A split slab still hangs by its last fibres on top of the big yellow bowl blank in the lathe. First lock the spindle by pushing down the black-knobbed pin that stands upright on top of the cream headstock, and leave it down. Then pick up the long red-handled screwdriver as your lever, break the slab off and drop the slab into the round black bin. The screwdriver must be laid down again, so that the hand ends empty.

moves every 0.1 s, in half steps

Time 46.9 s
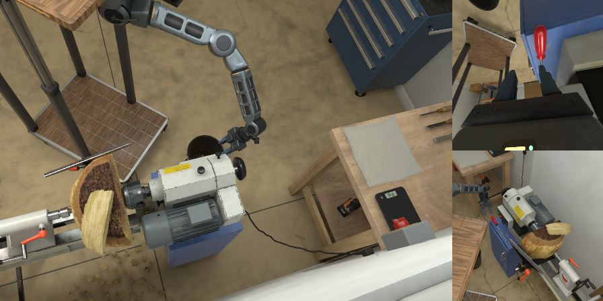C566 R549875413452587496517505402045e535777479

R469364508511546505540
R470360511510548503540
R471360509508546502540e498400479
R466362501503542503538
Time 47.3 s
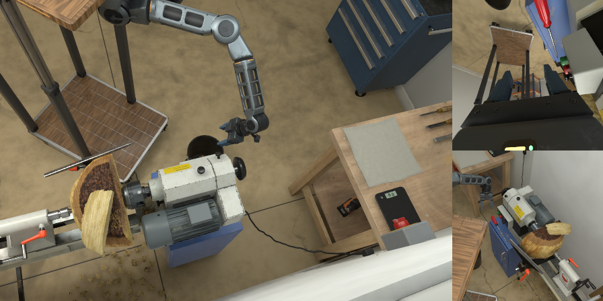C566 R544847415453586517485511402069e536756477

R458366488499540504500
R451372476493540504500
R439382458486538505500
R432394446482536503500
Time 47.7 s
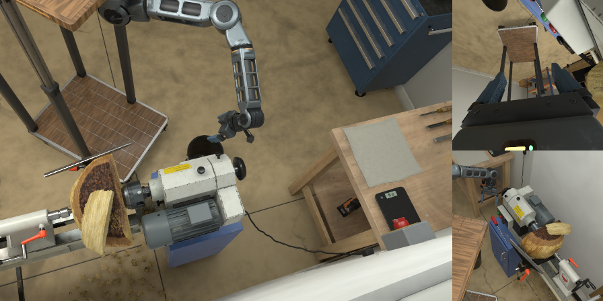C566 R534823408456587523459503409094e533739475

R423406433481534503500
R417418425479532502500
R412430420476532504500
R411438416474532503500
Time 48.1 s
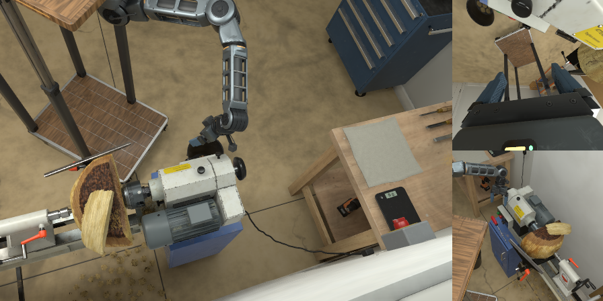C566 R517807392460590519438489422094e530730469

R408444413473532501500e476480450
R404450412473530501500e473480447
R403454413473530499500
R404458412473532499500
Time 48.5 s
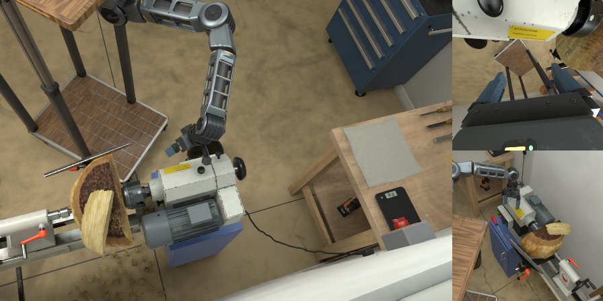C566 R498797373464593510423476441094e524726458

R402458411472532496500
R401460413472532495500
R401456413471532492500e462506436
R403456413471534492500e460512435
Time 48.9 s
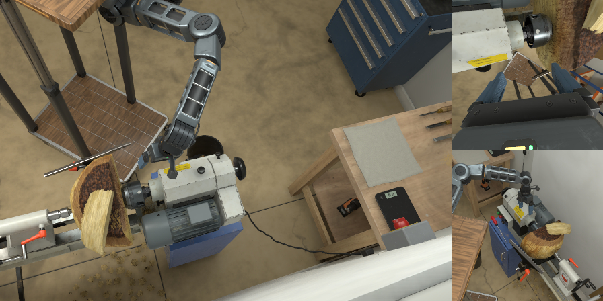C566 R478789354469595499410471467094e516726444

R405454414470534490500e451502435
R405448414468534487500
R405444416469532485500
R407442416467532483500e435492441
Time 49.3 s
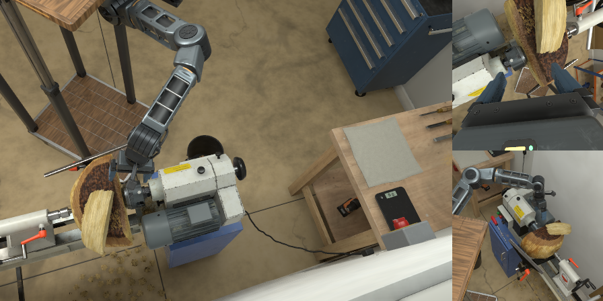C566 R459779335477596486403476496094e505724431

R406444418467530483500e435500443
R411448424469526483500e435498449
R425458440475520487500e442490461
R447472461482514491500
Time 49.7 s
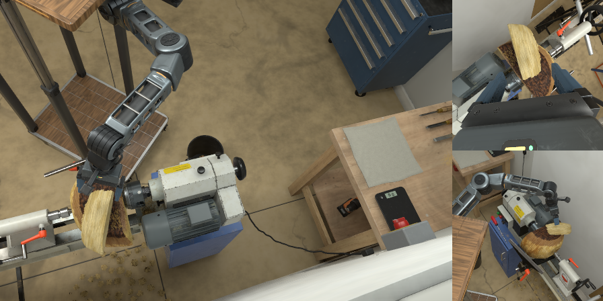C566 R443770321483594471402488517094e491723420

R474488482491508495500
R489492495
R499496502498500499500
hold
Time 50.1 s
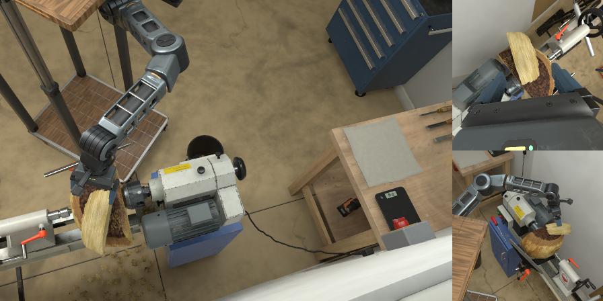C566 R441769319484594469402490519094e488723418

hold
R499496504
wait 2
R498496506
hold
R499496504
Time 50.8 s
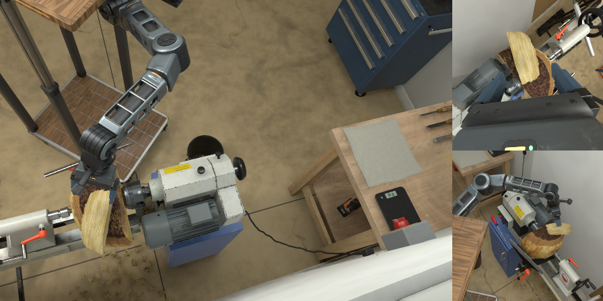C566 R441769319484594469402490519094e489723418

hold
hold
R497518495501496498500
R495542486501490498500
R494564478501486498500
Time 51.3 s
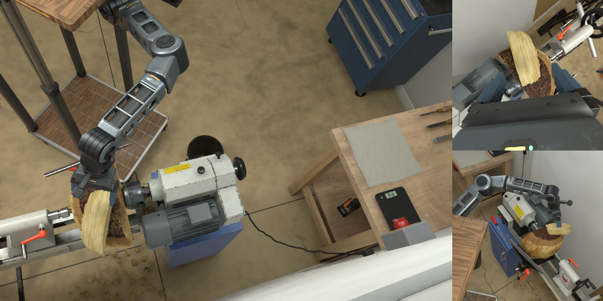C566 R440773318486594469402490516094e488724417

R495570474501486498500
R494562478501490496500
R494548484501492498500
R495536488
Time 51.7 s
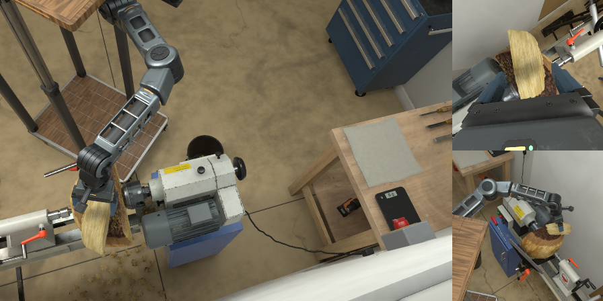C566 R440787312490594469401492508094e484730412

R496534491
R494532490
R494532490
R496530491
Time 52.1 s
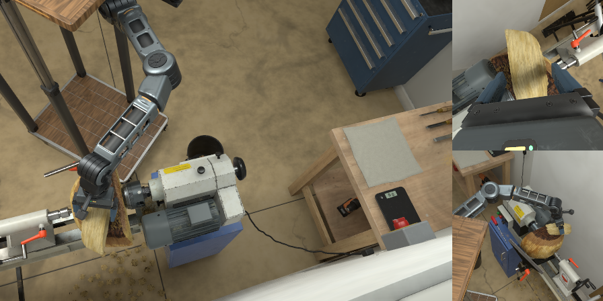C566 R439795310490594469401492508094e483735410

R496526493
R497514497
hold
hold
hold
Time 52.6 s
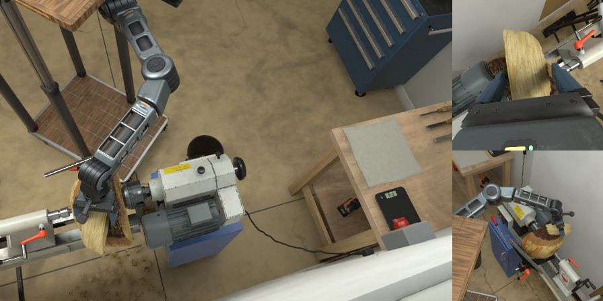C566 R439799308490594469401492508094e482738409

hold
R498500501
R498506499
R498508499
R498508499
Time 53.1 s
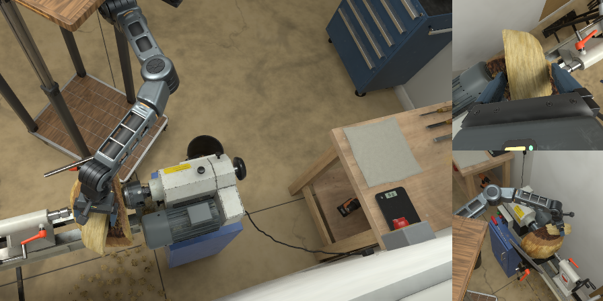C566 R438800308490594469401492508094e481739409

R496506499
R496506499
R498506499
R499496504
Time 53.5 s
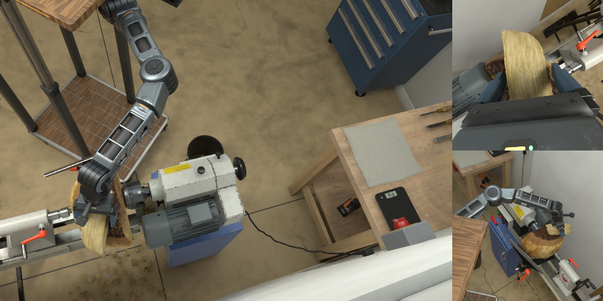C566 R438801307491594468401493508094e481739408

hold
hold
hold
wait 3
R499496504500498500460
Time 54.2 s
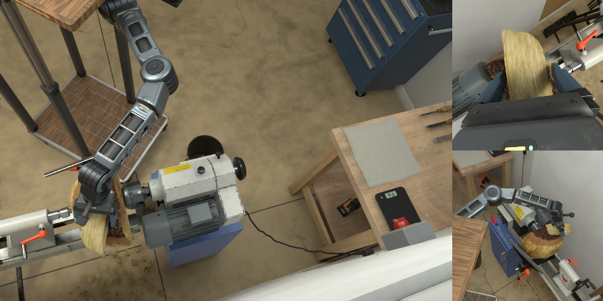C566 R438801308490594469401492508094e481739408

R499494504500498500460
R499494504500500500460
hold
R499496504498500499460
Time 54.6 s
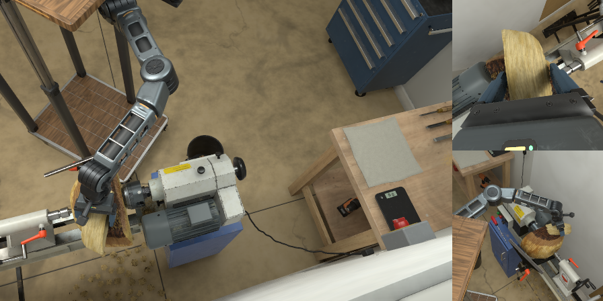C566 R438801308490594469401492507083e481739408

R499496504498500499460
R499498504500500500490
R499498502500500500490
R499498502500500500490
hold
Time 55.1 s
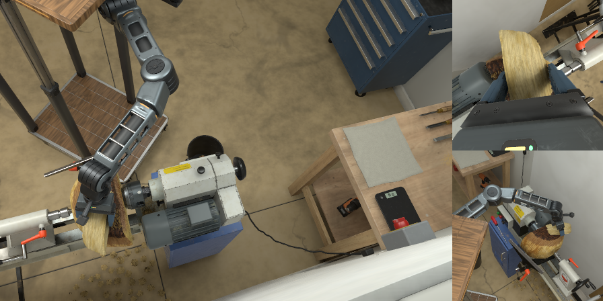C566 R438801308490594468401492507081e481739408

hold
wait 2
R497472503
R497444503
R497420503
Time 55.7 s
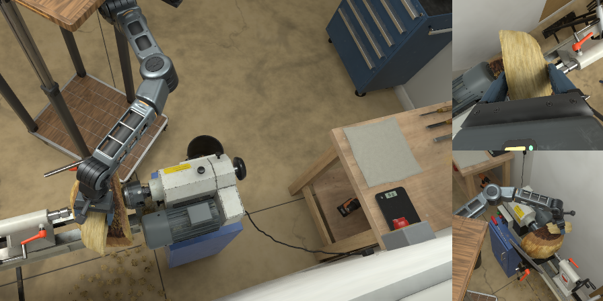C566 R438795308490594468401492507081e481737409

R505416504500498500500
R530424504497490503500
R561442504496480507500
R600466507493468511500
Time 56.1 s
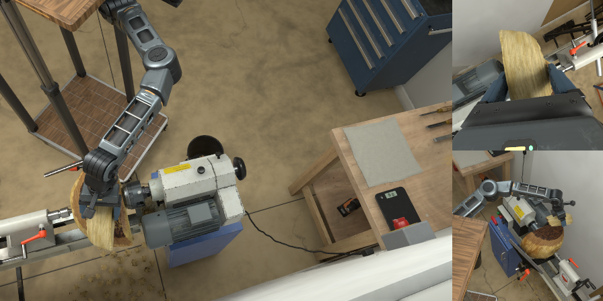C566 R447782308490593466401489497081e483730412

R622484508492460514500
R636500510491454516500
R636506512491454518500
R636512512491454518500
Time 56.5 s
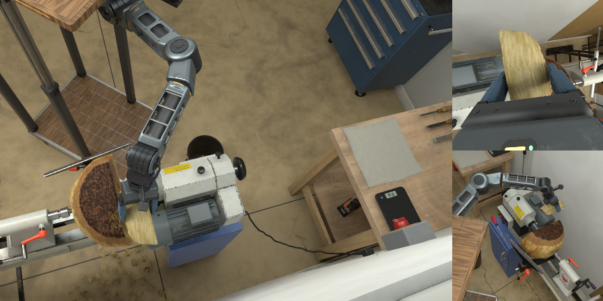C566 R475783310492590457409476467081e498730422

R635512514488454520500
R636514512488452520500
R635512514488452520500
R633514514488452522500
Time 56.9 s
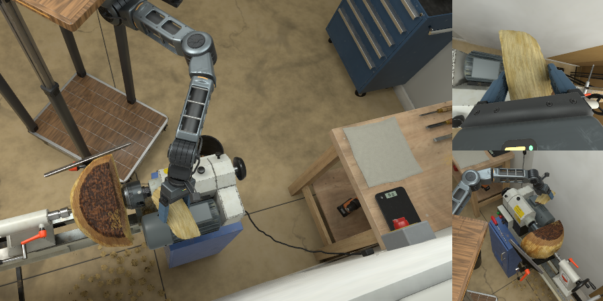C566 R503787313496585447429460442081e511734433

R636512517485452523500
R635512516483452522500
R636510518483452524500
R635512520483452524500
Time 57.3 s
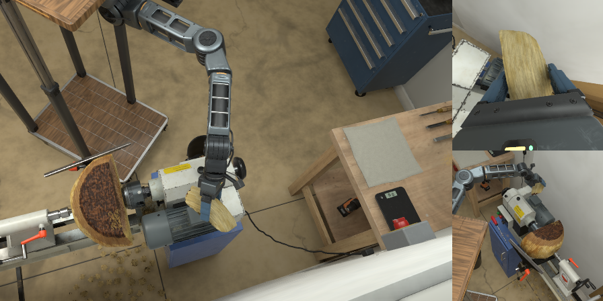C566 R532790316502578437461443428081e519740442

R634516524483452524500
R631520528481454524500
R632524534481454524500
R626532539481456524500
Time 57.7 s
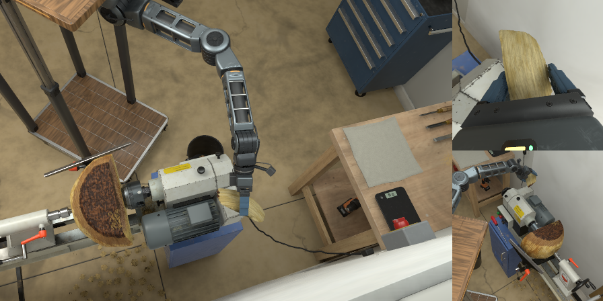C566 R559796322511570430497429429081e525748449

R623538542481458524500
R615550548479460523500
R607556554479462523500
R598566560482464522500
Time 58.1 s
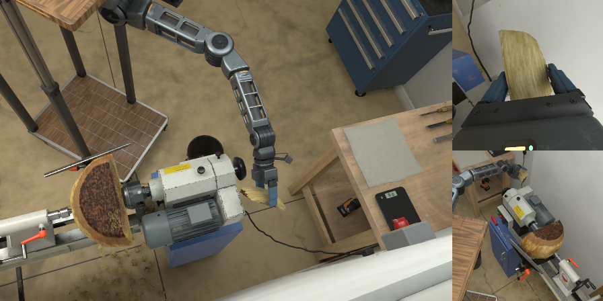C566 R583808333521562424528422444081e530758456

R590574564482466522500
R579584567482468520500
R570590571483470518500
R557594574483472518500
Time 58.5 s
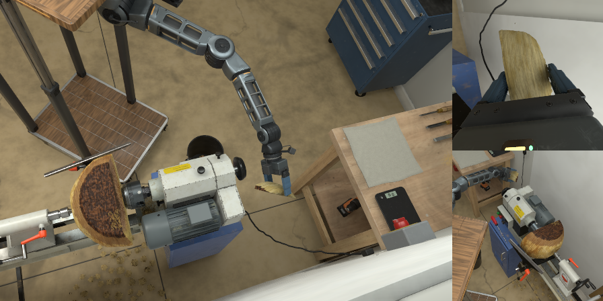C566 R599826347530556423550422462081e532772465

R548598575483474516500
R537600577483476516500
R526602578484476514500
R518602579484476514500
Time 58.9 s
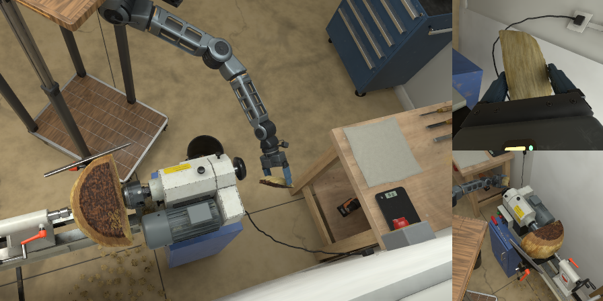C566 R606848363538550422563425482081e532787475

R511604582482476514500
R504604584482476514500
R498604584482474512500
R489600584484472512500
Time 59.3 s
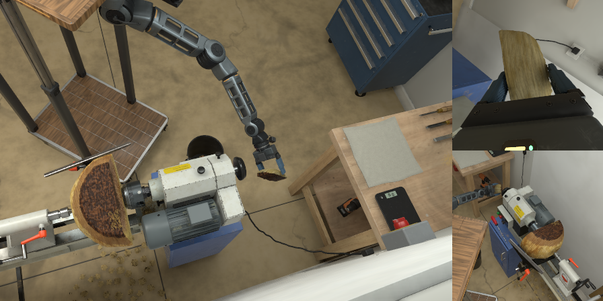C566 R607871380547544424571430504081e527804486

R481600584484472512500
R478596587483470510500
R473598590483470510500
R468594593483468510500
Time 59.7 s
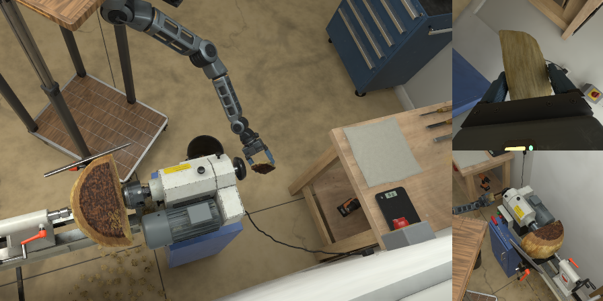C566 R602892398560539430573438527081e520817496

R464592594483464510500e444572545
R460588595485462510500e442566538
R457588596485462510500e437564535
R455588598487462511500
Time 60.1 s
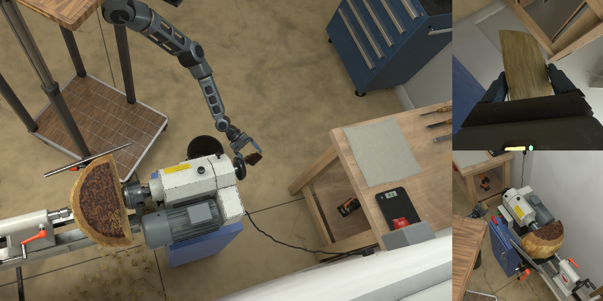C566 R593912418574537444566448553081e508831505

R453586597487460509500
R448584600489460509500
R444584599491460512500
R442582598492460512500
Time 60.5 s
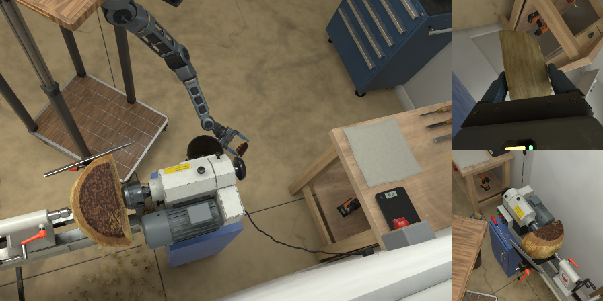C566 R582930438584540464552457574081e492843510

R438582597493462511500e437536502
R434582596495464511500e442532499
R432580596497464512500e445528497
R429580595496466514500
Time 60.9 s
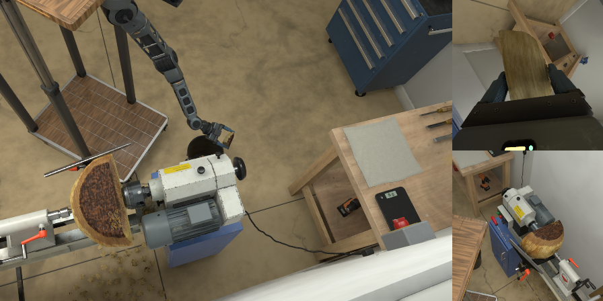C566 R568947458588546485534464587081e479850510

R428578596496466514500
R427574594496468515500
R426570588496470515500
R439554570497476512500
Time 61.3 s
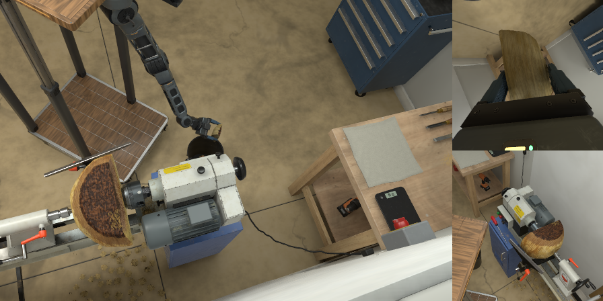C566 R553963476584555503517469594081e469855509

R456536548495484509500
R477518525
R491504510499498502500
hold
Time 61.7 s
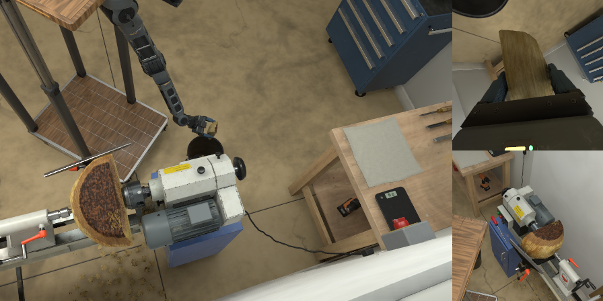C566 R549967481582557506513471595081e466856508

hold
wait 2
R501496498
R499496496
hold
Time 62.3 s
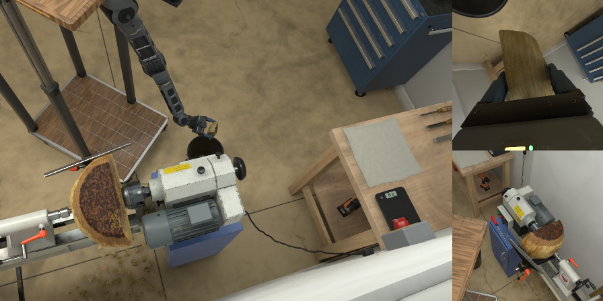C566 R549967480582557506513471595081e466856508

hold
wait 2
R500500500e505504497
R500510500e502512499
R499520502e500526500
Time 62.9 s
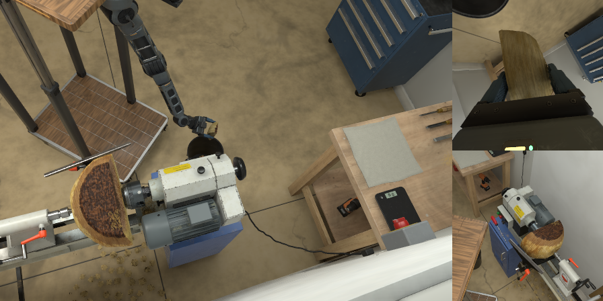C566 R549968480582557506513471595081e467857507

R498530499e498536501
R498538499e503540497
R498548499e509542484
R500548500e510542480
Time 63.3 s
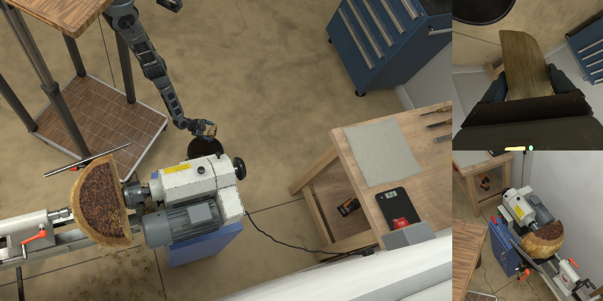C566 R549977480582557506514471595081e467864506

R498542499e505542491
R498538501e501542498
R500538500e501542498
R500538500e499544502
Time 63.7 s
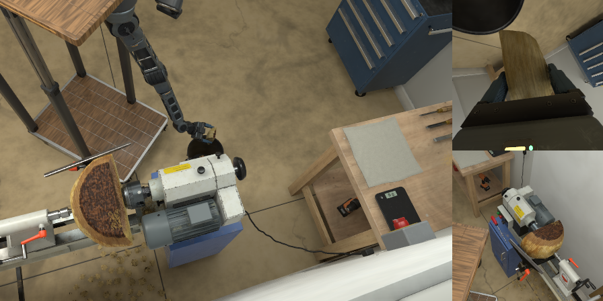C566 R549986480582557506514471595081e468873504

R498538499e499544504
R498540499e501544498
R498538499e500544500
R500538500e501542498
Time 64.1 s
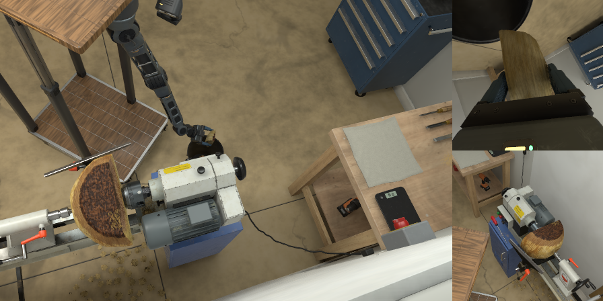C566 R549995480582557506514471595081e468882504

R499538502e500542500
R498536499e499542504
R498538499e499542502
R500536500e499544504
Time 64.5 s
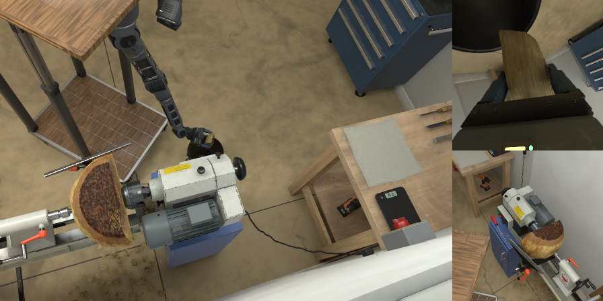C566 R549999480582557506514471595081e468891505

R500536500e499544502
R500536500e500542500
R498538499e501542498
R498538499e501542498
